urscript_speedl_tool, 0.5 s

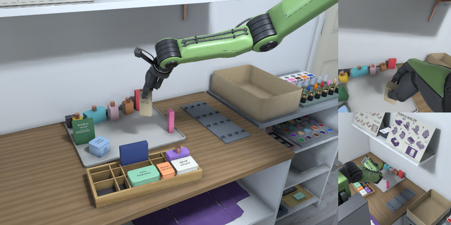R -71 450 963, -38 93 3, 12 1 99, 16, tips 16 31 126, 21 62 126, 4 62 125, -10 40 66. Base. Camera 662, 1 48 88, 100 -2 0

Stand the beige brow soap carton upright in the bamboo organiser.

speedl(in_tool([-0.072, -0.194, -0.021, 0.36, -0.02, -0.85]), a=5)
rq_move(253)
set_thumb([0.000, 0.000, 0.000])
set_index([0.000, 0.000, 0.000])
set_middle([0.000, 0.000, 0.000])
set_ring([0.000, 0.000, 0.000])
set_base([0.000, 0.000, 0.000])
